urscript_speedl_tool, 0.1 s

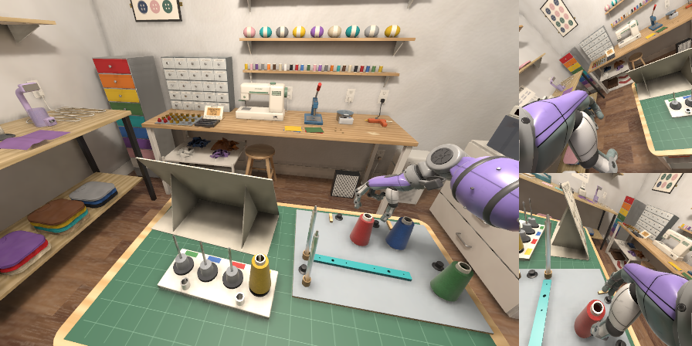R 332 424 459, -13 98 -11, -65 0 76, 60, tips 15 9 125, 23 84 126, 7 85 126, -10 40 66. L -471 119 140, 0 100 0, 20 0 -98, 40, tips 15 -9 116, 15 -84 116, 7 -43 74, -10 -40 66. Base. Camera 560, 0 54 84, 100 0 0

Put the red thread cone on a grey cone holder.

speedl(in_tool([0.000, 0.000, 0.106, 0.00, 0.00, 0.00]), a=5) # right
rq_move(98) # right
set_thumb([0.000, 0.013, 0.000]) # right
set_index([0.000, -0.011, 0.000]) # right
set_middle([0.000, -0.016, 0.000]) # right
set_ring([0.000, 0.000, 0.000]) # right
speedl(in_tool([0.000, 0.000, 0.000, 0.00, 0.00, 0.00]), a=5) # left
rq_move(151) # left
set_thumb([0.000, 0.000, 0.000]) # left
set_index([0.000, 0.000, 0.000]) # left
set_middle([0.000, 0.000, 0.000]) # left
set_ring([0.000, 0.000, 0.000]) # left
set_base([0.000, 0.000, 0.00])
